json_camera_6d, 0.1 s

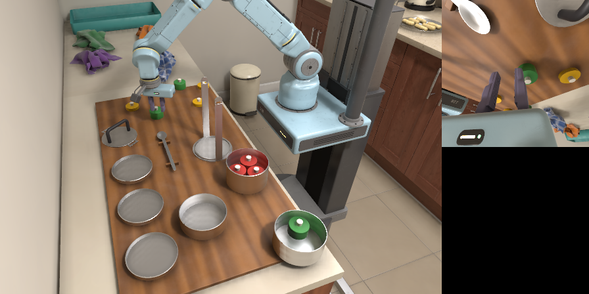R -235 -140 1164, 0 78 62, -99 -10 14, 27. Base. Camera 1544, 0 -78 -62
{"arm": {"position": [-0.235, -0.140, 1.164], "rotation": [-0.172, 0.611, -0.772, -0.985, -0.105, 0.136], "gripper": 0.027}, "base": [0.000, 0.000, 0.000]}

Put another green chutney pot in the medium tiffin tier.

{"arm": {"position": [-0.248, -0.165, 1.200], "rotation": [-0.172, 0.613, -0.771, -0.985, -0.106, 0.136], "gripper": 0.027}, "base": [0.000, 0.000, 0.000]}
